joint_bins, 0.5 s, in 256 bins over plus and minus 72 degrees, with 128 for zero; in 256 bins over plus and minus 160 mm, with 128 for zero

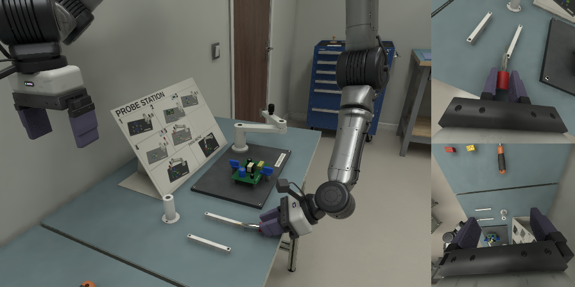R joints 48 25 -57 83 51 -95 44, 562 -163 345, 0 0 -100, 0 -100 0, 94. L joints 0 11 -18 48 91 -56 56, 313 129 24, 16 -84 -52, -98 -19 0, 23. Torso joints 732. Base. Camera 857 232 523, -83 -35 -44, -37 93 -4

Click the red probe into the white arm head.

128 128 128 128 128 128 128 255 123 132 126 144 125 129 140 1 128 128 128 128
